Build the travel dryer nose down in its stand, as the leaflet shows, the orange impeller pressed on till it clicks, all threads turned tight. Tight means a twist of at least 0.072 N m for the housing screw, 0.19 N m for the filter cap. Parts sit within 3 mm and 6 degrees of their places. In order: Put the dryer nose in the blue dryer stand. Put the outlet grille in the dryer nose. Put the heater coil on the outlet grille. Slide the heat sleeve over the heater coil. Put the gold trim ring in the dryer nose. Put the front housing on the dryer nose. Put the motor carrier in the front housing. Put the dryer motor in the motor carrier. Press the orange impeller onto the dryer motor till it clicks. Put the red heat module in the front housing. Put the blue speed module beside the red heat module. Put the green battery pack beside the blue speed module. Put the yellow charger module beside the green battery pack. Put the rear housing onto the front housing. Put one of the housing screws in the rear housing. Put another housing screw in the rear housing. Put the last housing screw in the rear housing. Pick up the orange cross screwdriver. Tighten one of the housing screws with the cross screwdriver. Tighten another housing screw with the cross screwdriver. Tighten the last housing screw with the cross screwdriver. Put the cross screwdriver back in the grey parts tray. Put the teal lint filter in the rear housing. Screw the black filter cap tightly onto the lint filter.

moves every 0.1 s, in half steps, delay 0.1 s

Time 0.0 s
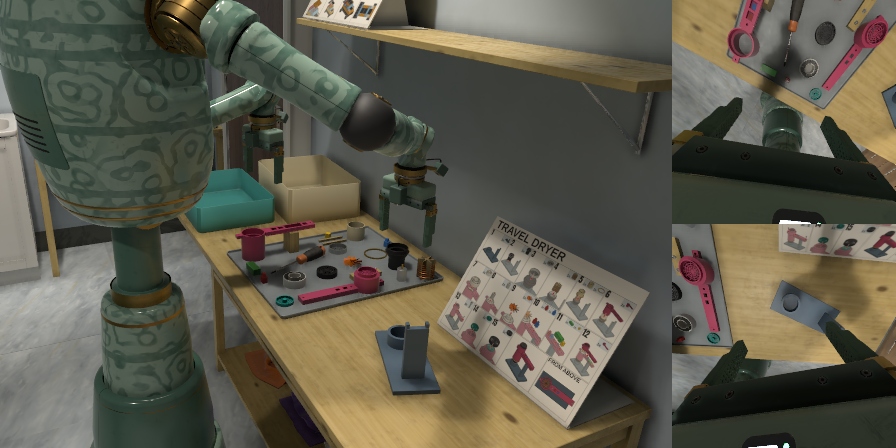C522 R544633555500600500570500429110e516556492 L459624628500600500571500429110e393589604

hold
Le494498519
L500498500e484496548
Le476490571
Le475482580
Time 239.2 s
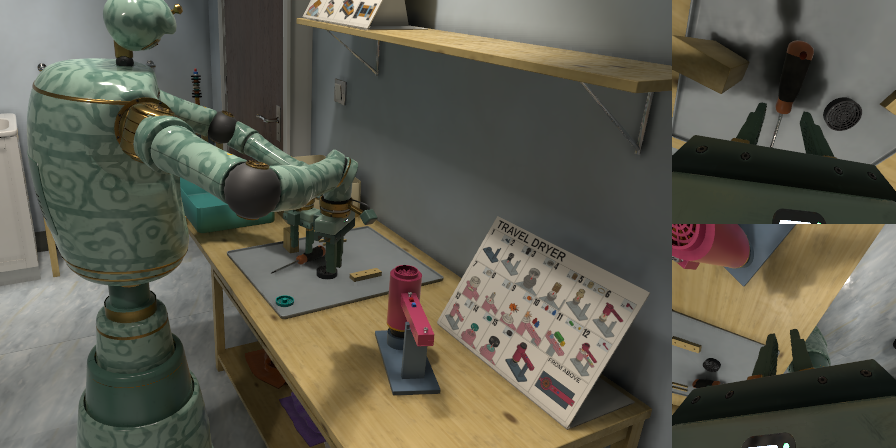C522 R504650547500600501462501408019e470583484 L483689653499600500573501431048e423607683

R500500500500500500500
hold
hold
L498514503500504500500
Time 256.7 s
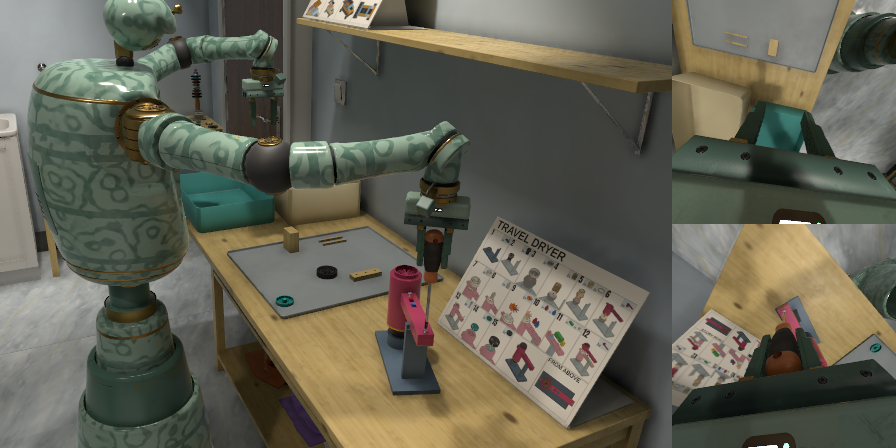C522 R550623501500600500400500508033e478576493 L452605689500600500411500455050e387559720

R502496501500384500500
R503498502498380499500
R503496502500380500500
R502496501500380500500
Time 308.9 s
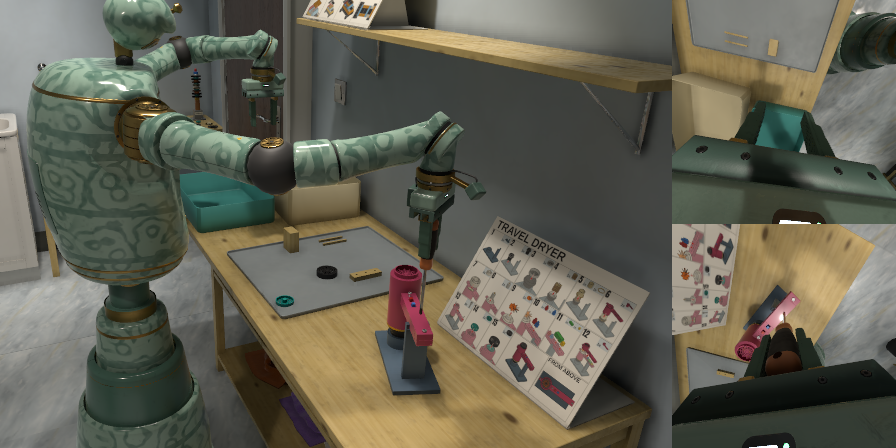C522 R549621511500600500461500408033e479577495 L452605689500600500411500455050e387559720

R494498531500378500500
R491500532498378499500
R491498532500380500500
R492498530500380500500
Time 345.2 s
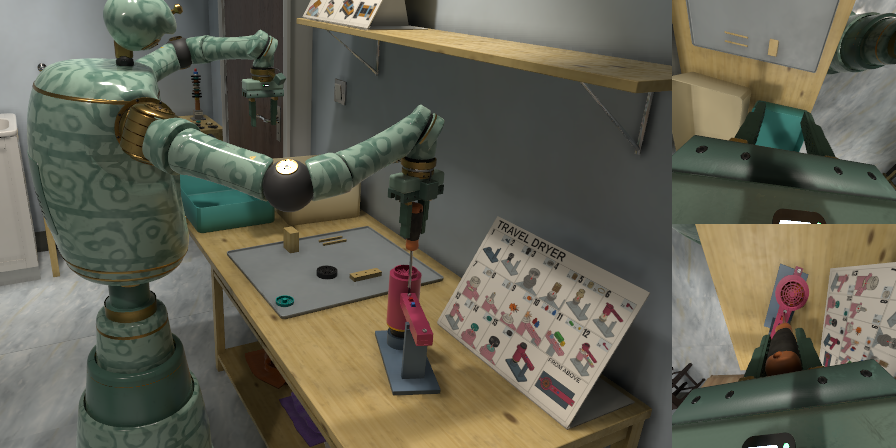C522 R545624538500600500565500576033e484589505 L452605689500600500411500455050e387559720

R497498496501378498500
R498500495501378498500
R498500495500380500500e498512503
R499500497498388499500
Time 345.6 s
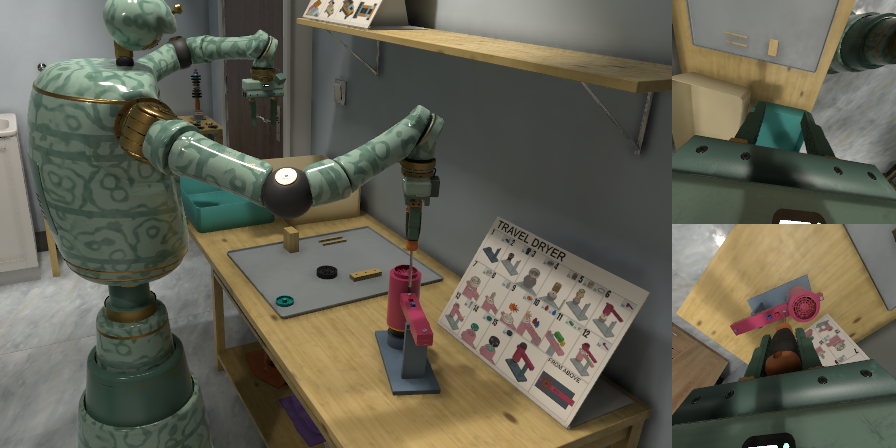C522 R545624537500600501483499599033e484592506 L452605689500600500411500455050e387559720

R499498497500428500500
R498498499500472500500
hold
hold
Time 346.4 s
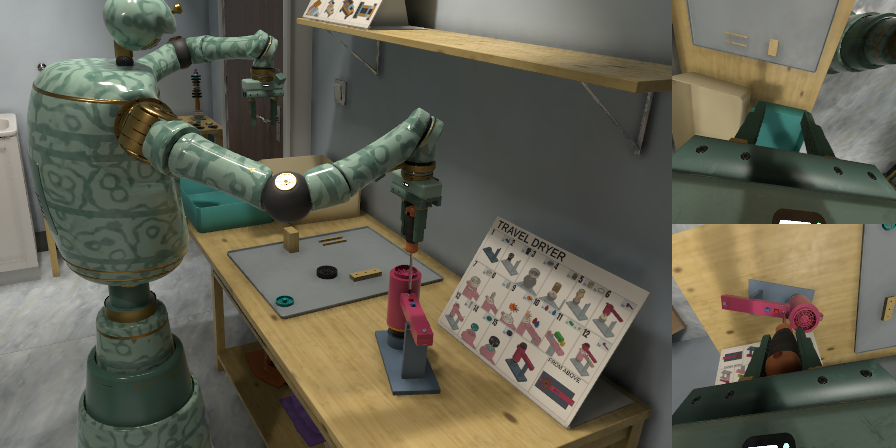C522 R545625537500600500454500589033e484594506 L452605689500600500411500455050e387559720

R499508502500558500500
R501508503501598503500
R501508503501620503500
R501508503499626502500
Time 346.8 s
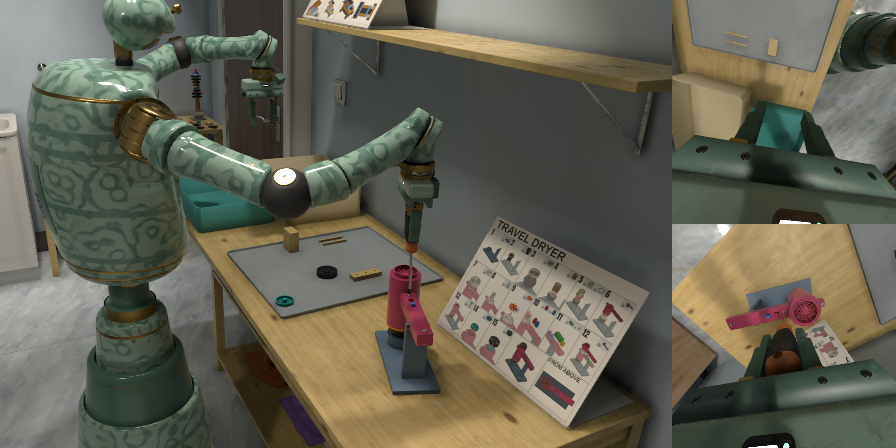C522 R545625538500600501501499600033e484592505 L452605689500600500411500455050e387559720

R501508503499626502500
R502508501499624502500
R504508500499624502500
R503508499499626502500
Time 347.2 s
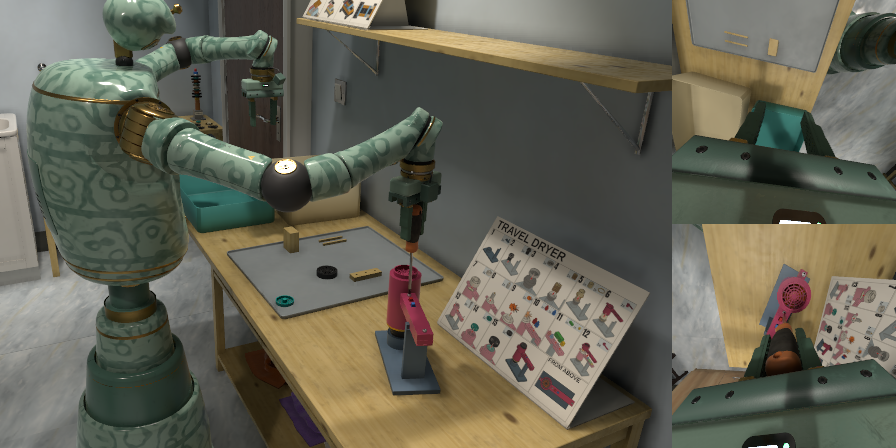C522 R545625539501600500585499553033e484587504 L452605689500600500411500455050e387559720

R504508497499624502500
R504508497499624502500
R503508495499626502500
R503508495499626502500
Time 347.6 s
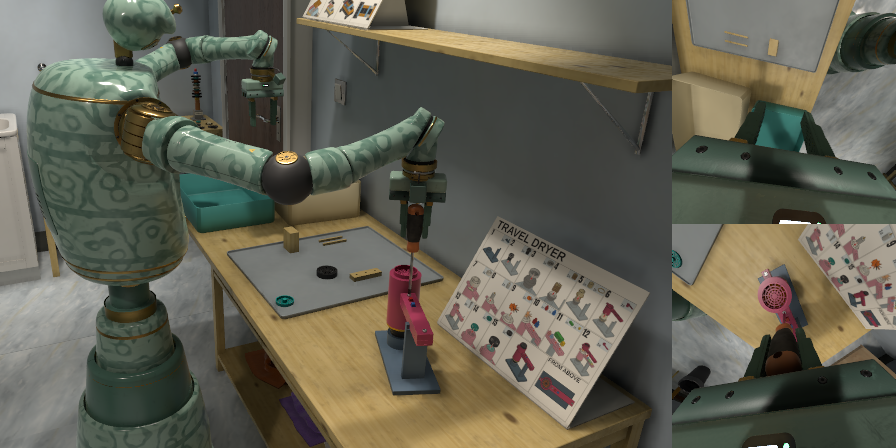C522 R546625539501600500595499468033e484584504 L452605689500600500411500455050e387559720

R501508494498624503500
R501508494498620503500
R500508496499598502500
R498508495501574503500
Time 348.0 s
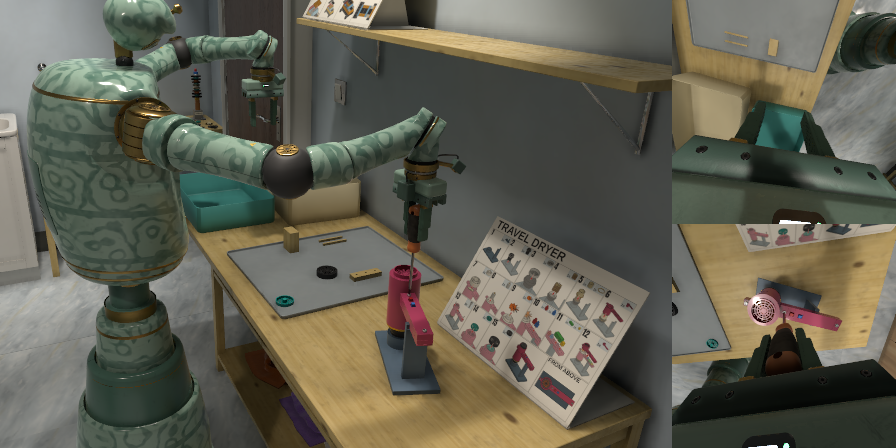C522 R547625538501600500541499409033e484581503 L452605689500600500411500455050e387559720

R498508495501562503500
R498508495501560503500
R497508496498558503500
R497508496498558503500
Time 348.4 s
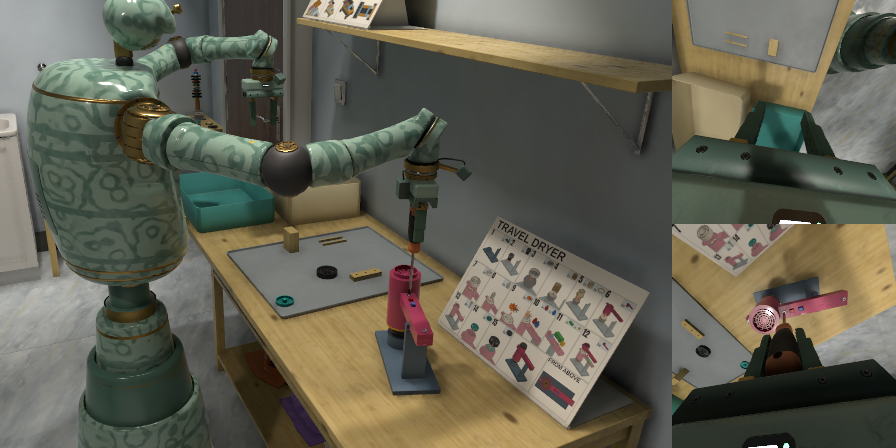C522 R547625537501600500500500400033e484580503 L452605689500600500411500455050e387559720

R497508496501560503500
R497508496501560503500
R497508496501558503500
R497508496501556503500
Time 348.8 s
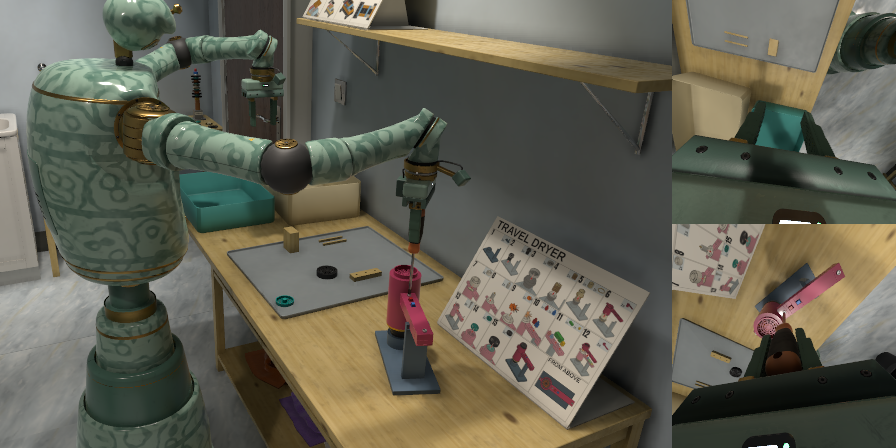C522 R547625537501600500464500407033e484579503 L452605689500600500411500455050e387559720

R497508498501544503500
R500500500500494500500
hold
hold
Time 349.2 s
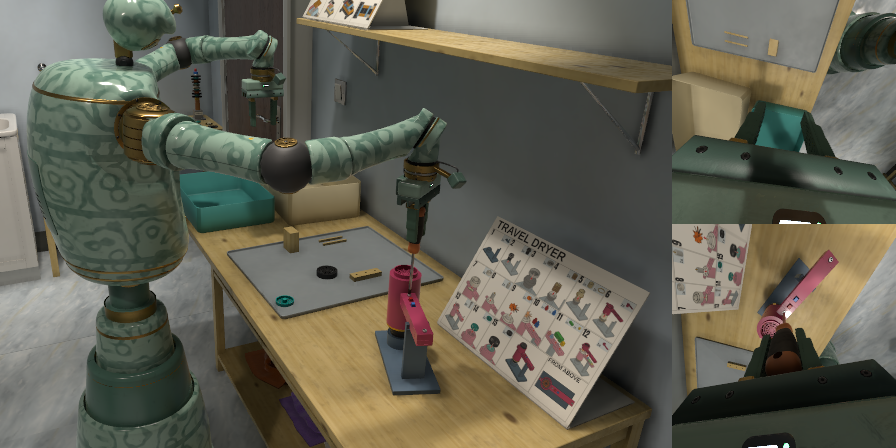C522 R547625537501600500454501411033e484578502 L452605689500600500411500455050e387559720

hold
hold
R500502500500526500500
R499506497500550500500
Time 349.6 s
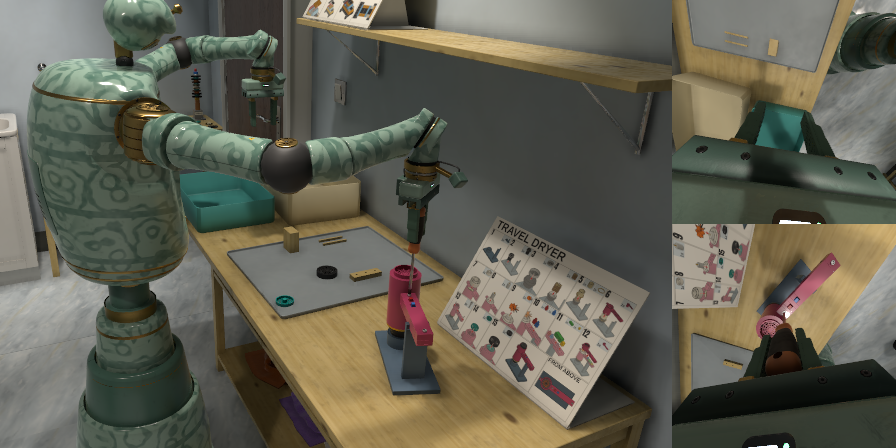C522 R547625537501600500452500412033e484578502 L452605689500600500411500455050e387559720

R499506497500540500500
hold
hold
hold
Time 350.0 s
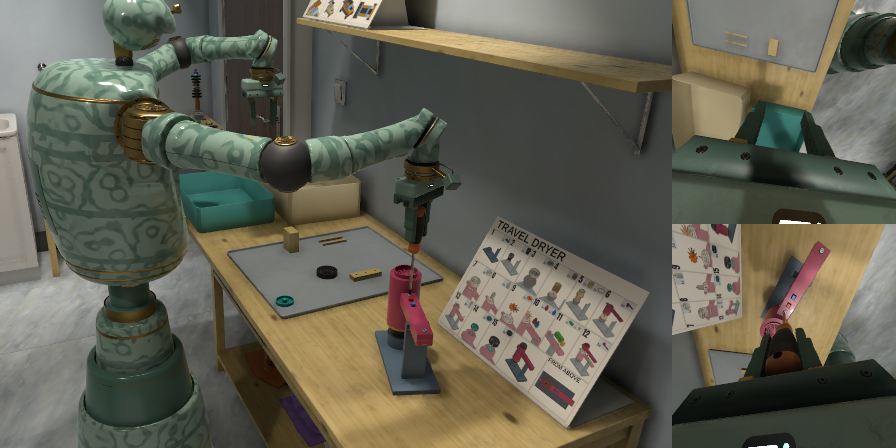C522 R547625537501600500435501424033e484578502 L452605689500600500411500455050e387559720

R500506500500496500500
R500506500500488500500
hold
hold
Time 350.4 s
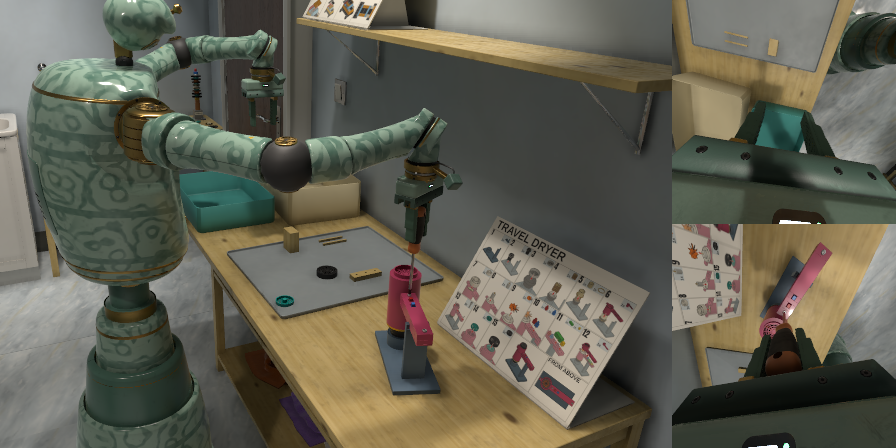C522 R547625537501600500439500421033e484578502 L452605689500600500411500455050e387559720

hold
R501494498
R501482498500492500500
R502470501500452500500
R500464504500410500500
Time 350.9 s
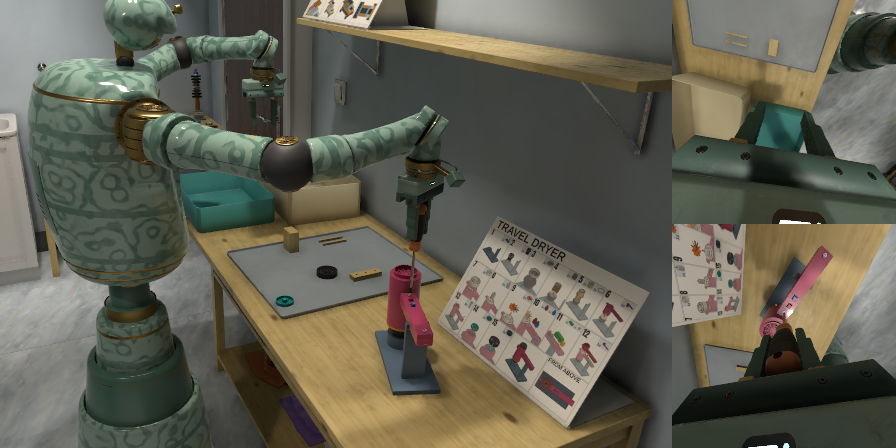C522 R547622537500600500450500413033e484577503 L452605689500600500411500455050e387559720

R499460506500390500500
R499460506500386500500
R497466514500386500500
R494474522498386499500
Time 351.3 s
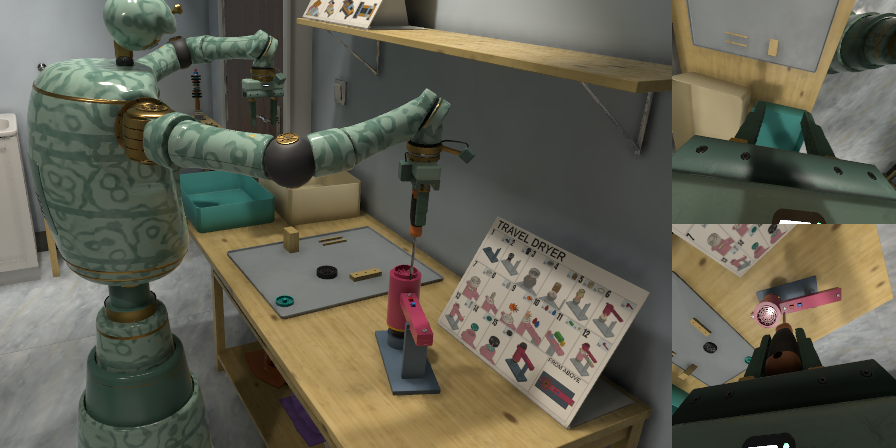C522 R547615539500600501529501404033e485576505 L452605689500600500411500455050e387559720

R490482531498386499500
R488488537500384500500
R487494539500384500500
R487498539500384500500
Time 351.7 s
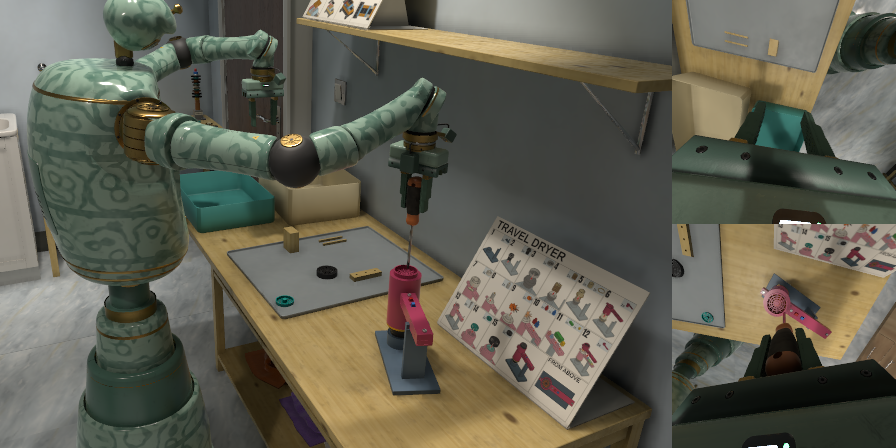C522 R545612546500600501590500457033e487578509 L452605689500600500411500455050e387559720

R486500541500386500500
R486500541498386499500
R486498538498386499500e506506517
R487498536500384500500e506500515
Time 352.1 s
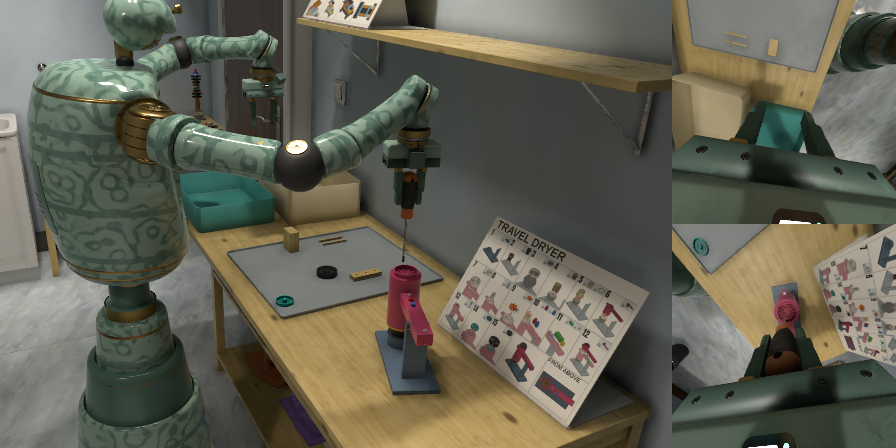C522 R543612554500600500593500537033e489581513 L452605689500600500411500455050e387559720

R487502532500386500500e505500512
R490510526500386500500e503508511
R491516520500384500500e503516511
R493522512500384500500e500518504
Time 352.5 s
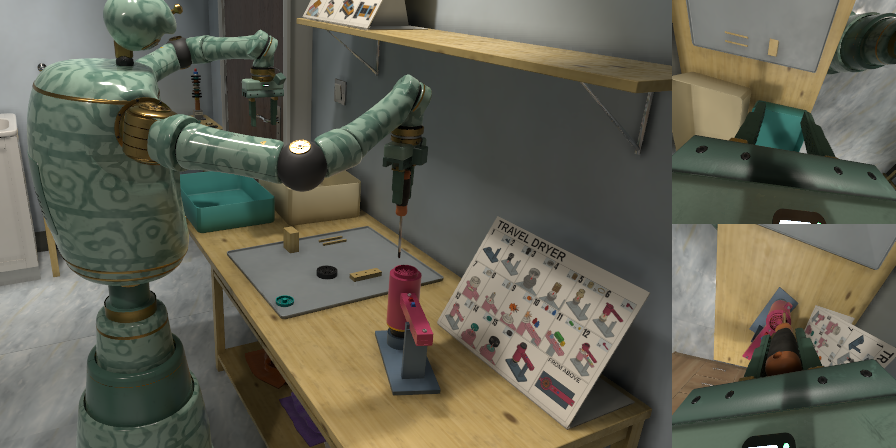C522 R541614560500600499535501594033e489583515 L452605689500600500411500455050e387559720

R496526503500384500500e497526501
R499528497500386500500e496528500
R500530496500386500500e496530500
R502524497500392500500e495520497
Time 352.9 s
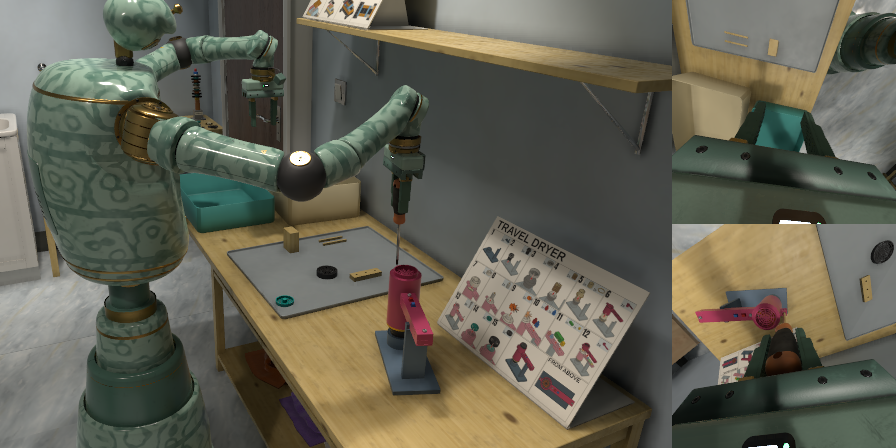C522 R540619560500600499463501593033e489587516 L452605689500600500411500455050e387559720

R499516497500430500500e497510496
hold
hold
R501498498500500500500
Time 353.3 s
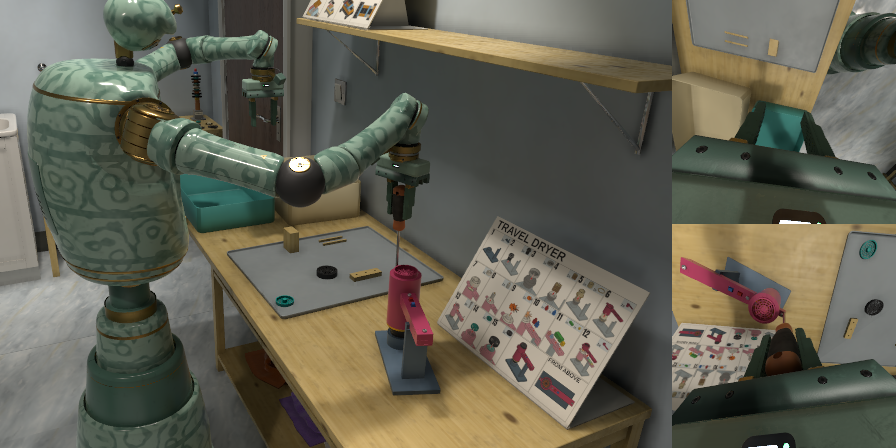C522 R540622560500600500429500571033e488589515 L452605689500600500411500455050e387559720

hold
R500498500
hold
R503498499
R508500498
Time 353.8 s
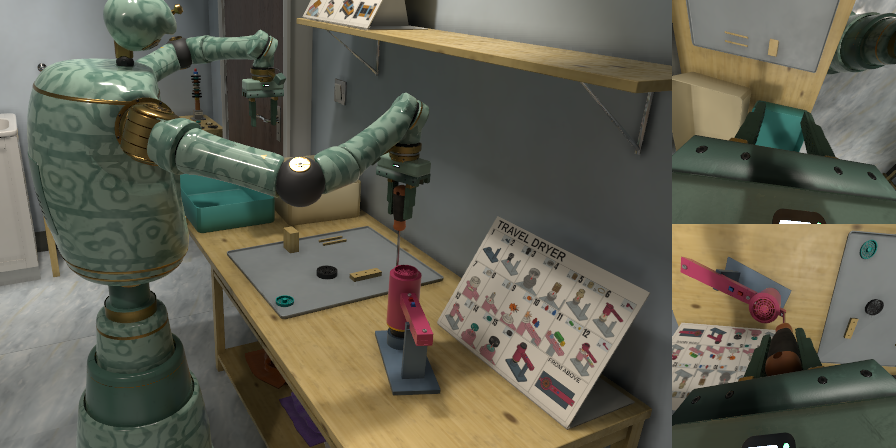C522 R541622560500600499429500570033e488589516 L452605689500600500411500455050e387559720

R511500497
R508502498
R505504498
R501508498
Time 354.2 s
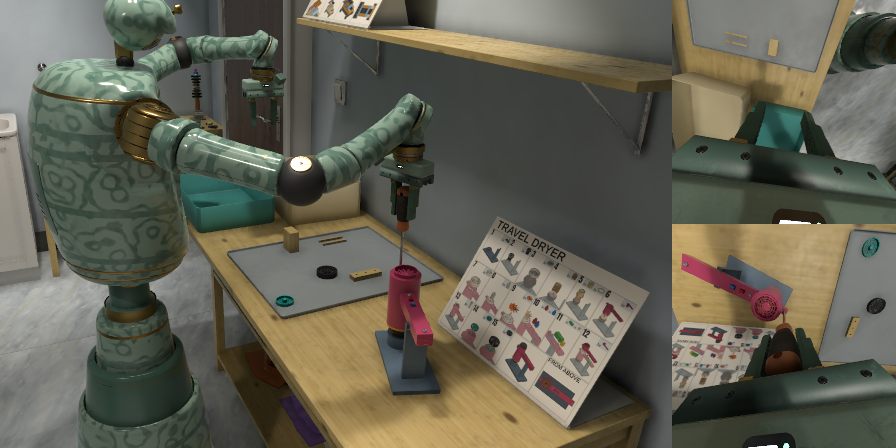C522 R543623559500600500429500570033e489590517 L452605689500600500411500455050e387559720

R498510499
R498508499
R499506497500500500500
R499498497
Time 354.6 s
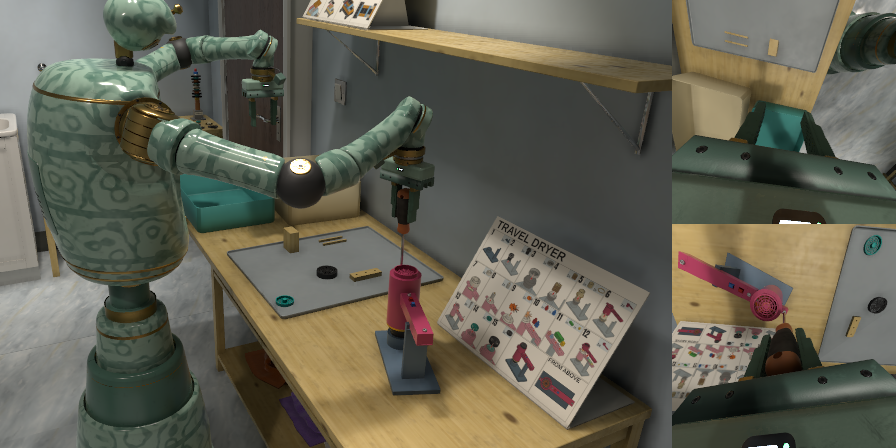C522 R543624560501600500429500570033e489591517 L452605689500600500411500455050e387559720

hold
R500500500
hold
hold
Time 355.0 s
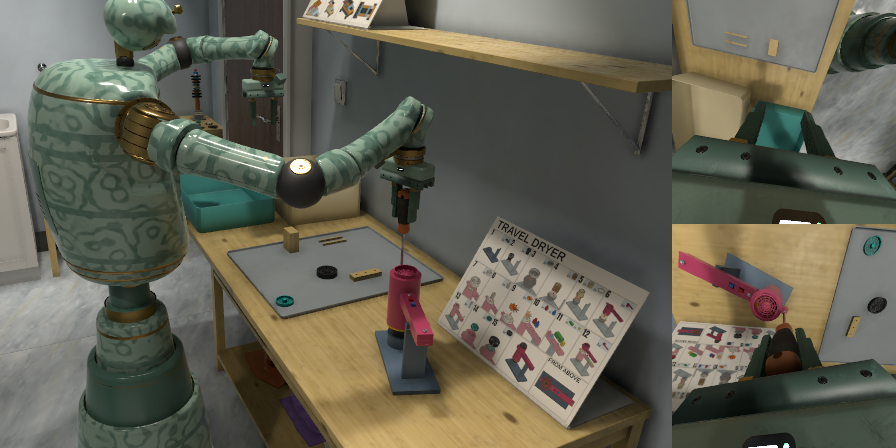C522 R543624559500600500429500570033e489591517 L452605689500600500411500455050e387559720

hold
R498504499
R498506499500502500500
R498506499500508500500
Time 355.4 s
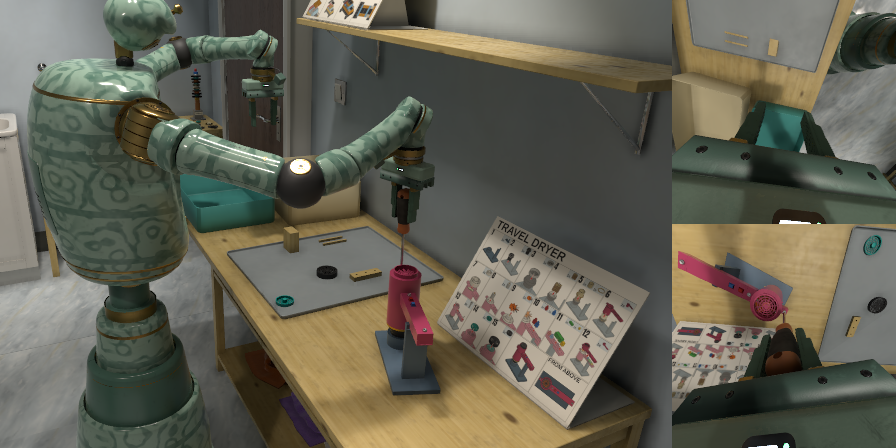C522 R543624559501600500429500570033e489591517 L452605689500600500411500455050e387559720

R500506500499522502500
R499506502499558502500
R499506502499594502500
R497504501500614500500
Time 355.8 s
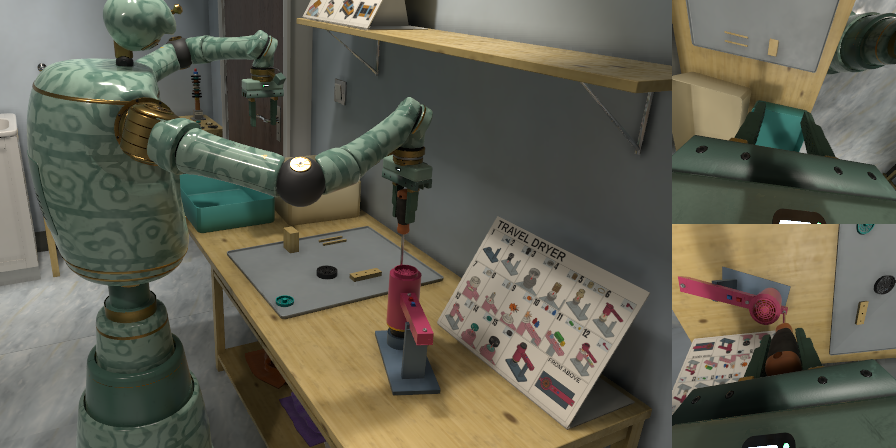C522 R543624560500600500461500592033e489589516 L452605689500600500411500455050e387559720

R499504502500620500500
R501504503499620502500
R501504503499620502500
R501504503499620502500
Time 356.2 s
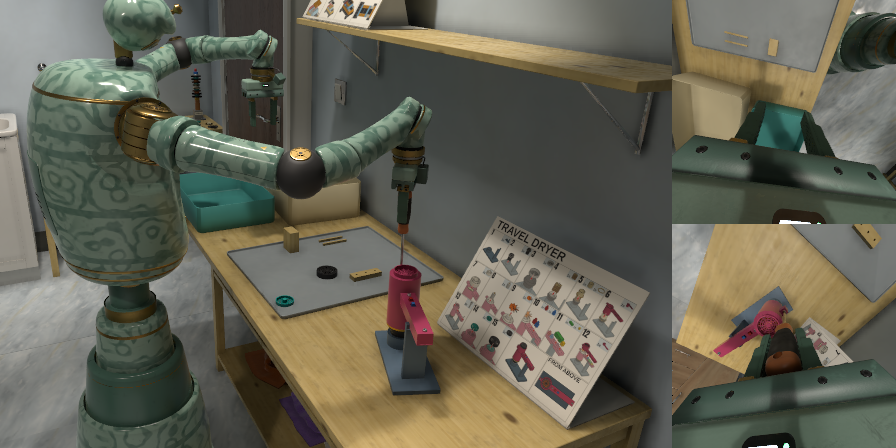C522 R543624561500600501545499590033e489584515 L452605689500600500411500455050e387559720

R502504501499620502500
R503504499499620502500
R503506499499620502500
R503506499499618502500
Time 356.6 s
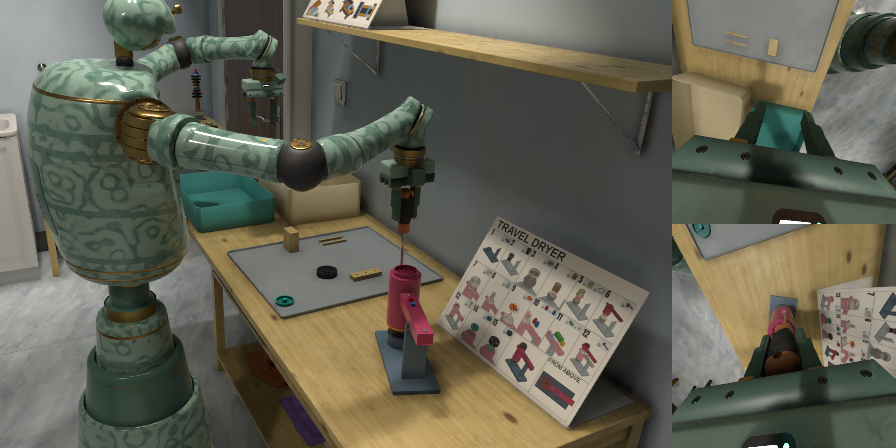C522 R544624561500600501597499525033e489581515 L452605689500600500411500455050e387559720

R504506497499620502500
R502506497499620502500
R502506497499620502500
R503506495499620502500
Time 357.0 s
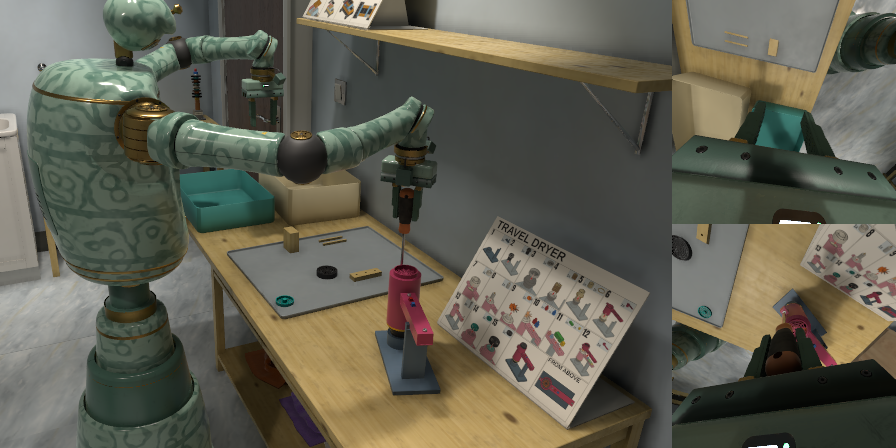C522 R544624561501600500588500452033e489578515 L452605689500600500411500455050e387559720

R501506494499620502500
R501506494499618502500
R499506493499618502500
R499506493501620503500
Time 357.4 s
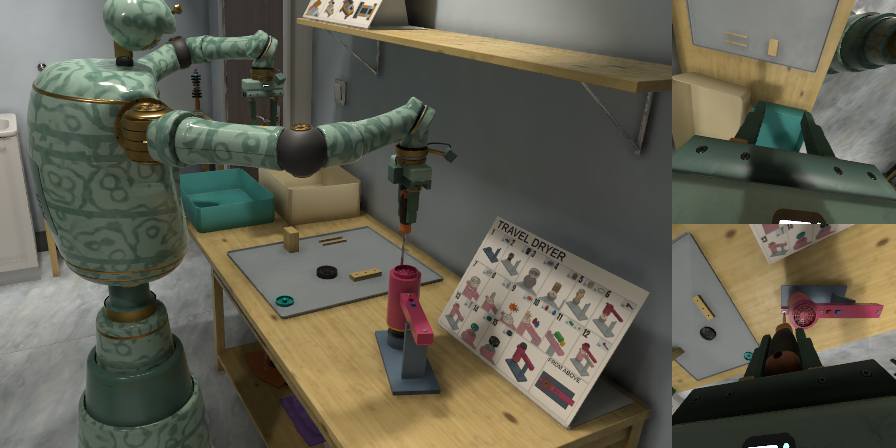C522 R545624560501600500522500402033e489575514 L452605689500600500411500455050e387559720

R498506495499620502500
R496506495499620502500
R496506495499612502500
R497506496500572500500
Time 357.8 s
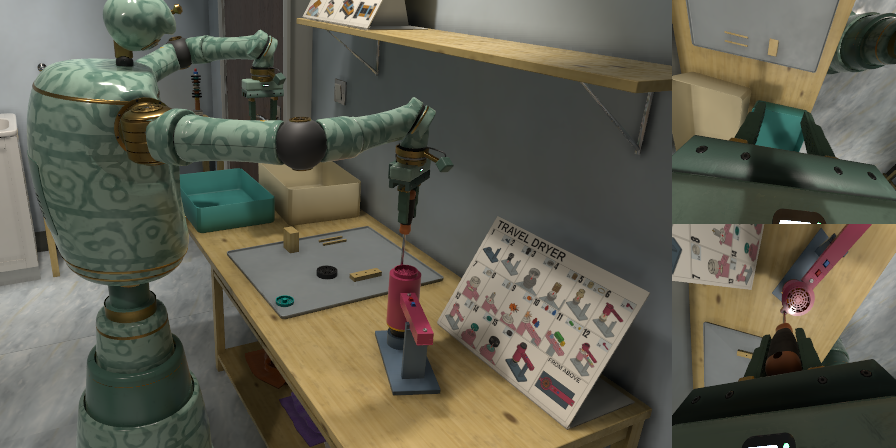C522 R545624560500600500434500425033e489571514 L452605689500600500411500455050e387559720

hold
hold
hold
R498496499499502502500
R498490499499496502500
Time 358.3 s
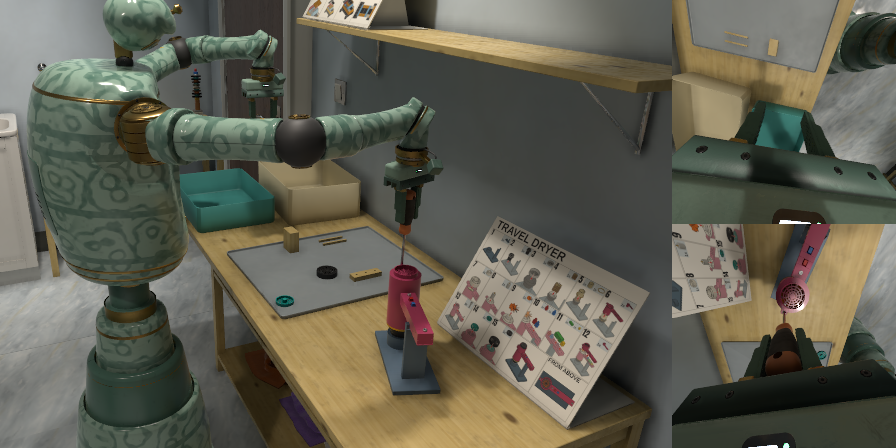C522 R544624559500600500425500434033e489570514 L452605689500600500411500455050e387559720

R500488500500454500500
R501492503500408500500
R501496503500384500500
R500496504500380500500
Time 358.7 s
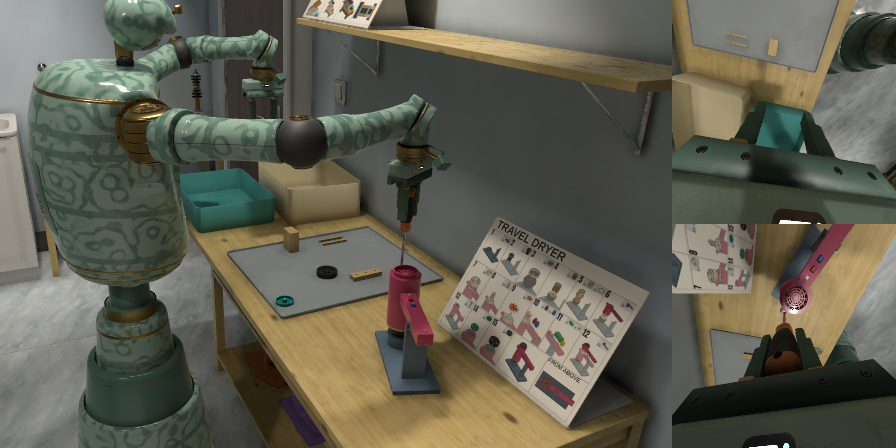C522 R545623560500600500459500409033e489572514 L452605689500600500411500455050e387559720

R500496504500380500500
R498498503500380500500
R498498503500380500500
R496498503500378500500
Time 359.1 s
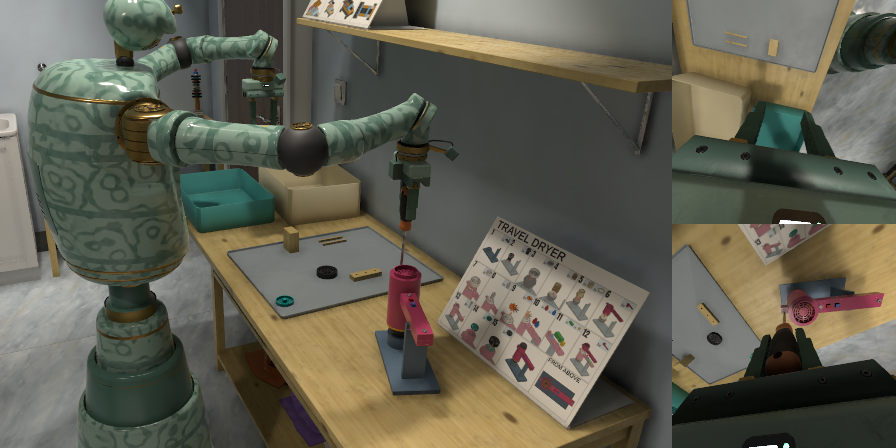C522 R545623560500600500532500405033e489574515 L452605689500600500411500455050e387559720

R495496504500380500500
R494496503500380500500
R495496502500380500500
R496498500500380500500
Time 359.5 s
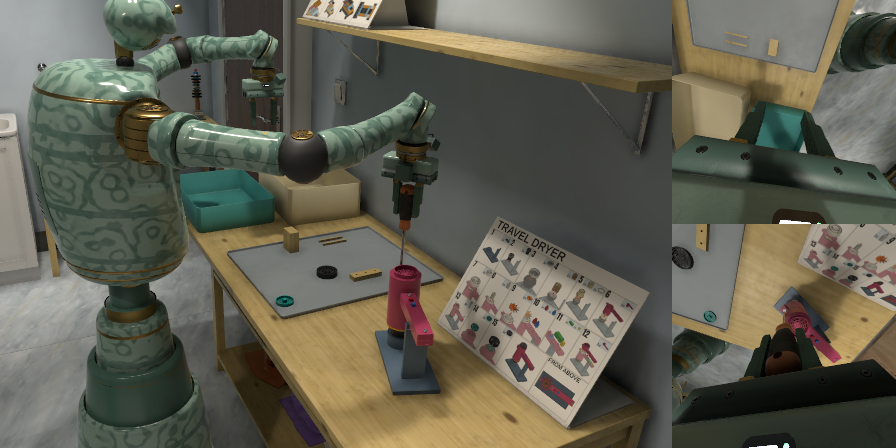C522 R544622561500600500593500464033e490578515 L452605689500600500411500455050e387559720

R496498500498378499500
R494498499499378497500
R495496497500380500500
R496496495500380500500
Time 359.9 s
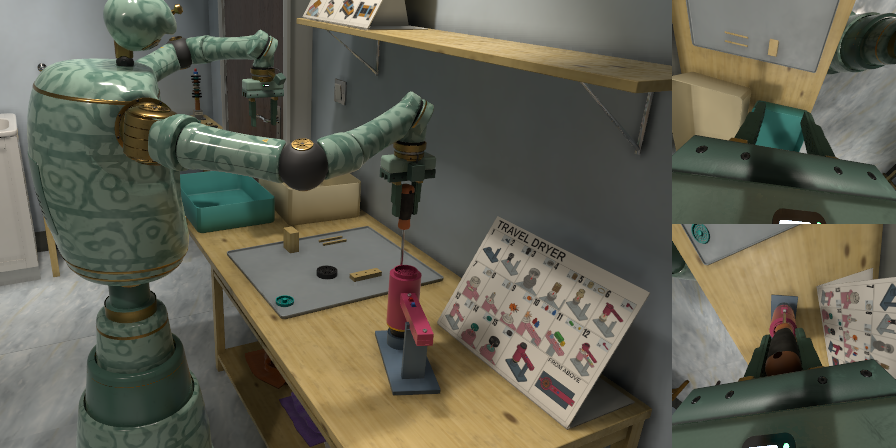C522 R543622561500600500582500558033e489583516 L452605689500600500411500455050e387559720

R497496496500380500500
R497498496500380500500
R497498496500378500500
R497496496500380500500
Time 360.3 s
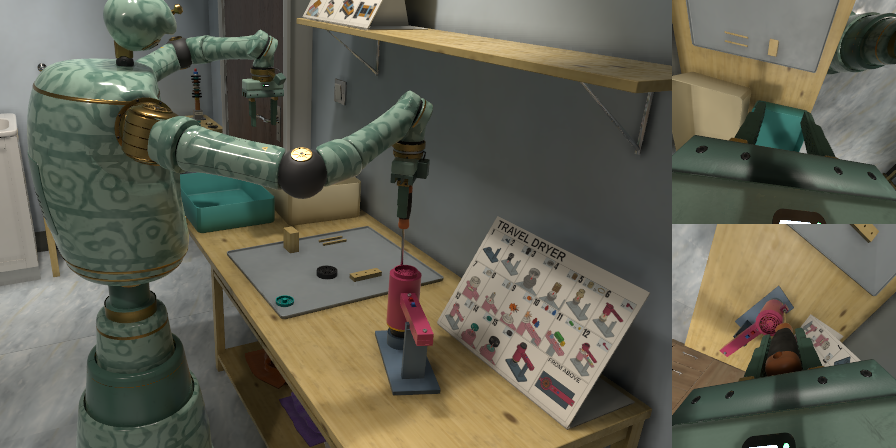C522 R543621560500600500509500600033e489587516 L452605689500600500411500455050e387559720

R500496496500378500500
R500498496500388500500e499506502
R500498496500428500500
R499498497500472500500
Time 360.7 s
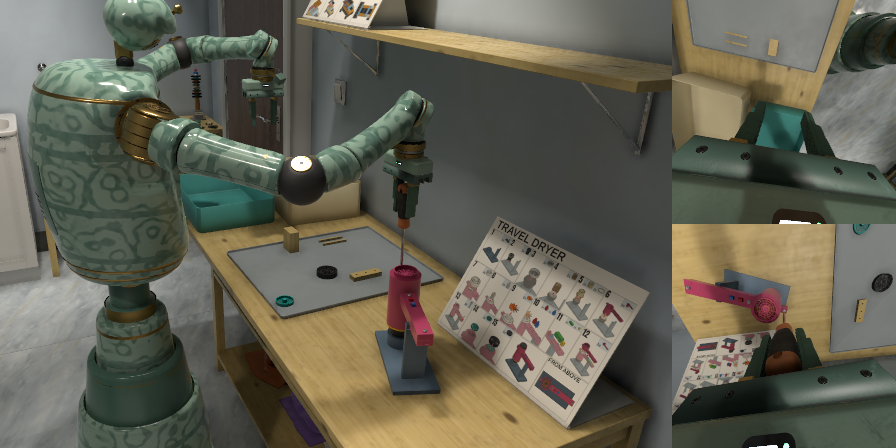C522 R543621560500600500439500579033e489589517 L452605689500600500411500455050e387559720

hold
hold
R500508500
R498518499
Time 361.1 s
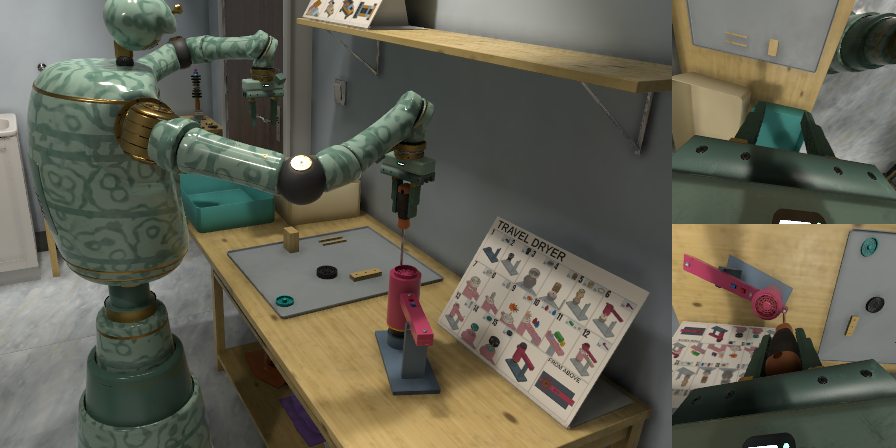C522 R543621559500600500429500571033e489589517 L452605689500600500411500455050e387559720

R498520499500502500500
R498516499501504498500
R498510499500508500500
R498506499499520502500
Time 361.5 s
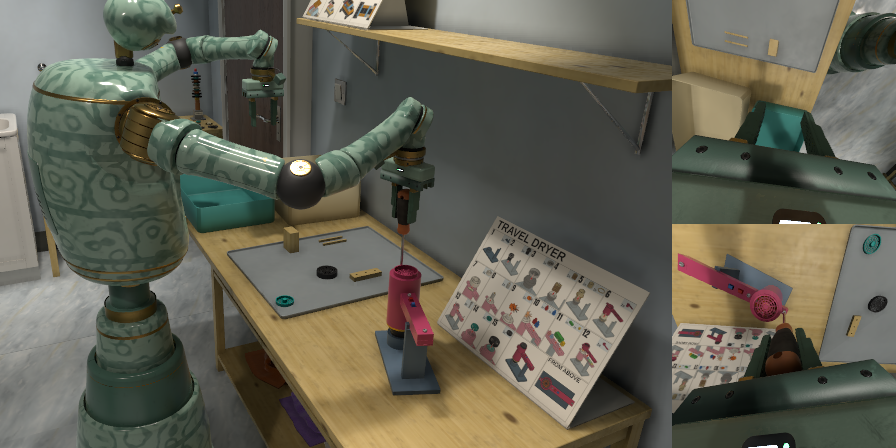C522 R543624559500600501430500572033e488591517 L452605689500600500411500455050e387559720

R499506502499556502500
R499506502499594502500
R499506502499614502500
R499506502499620502500
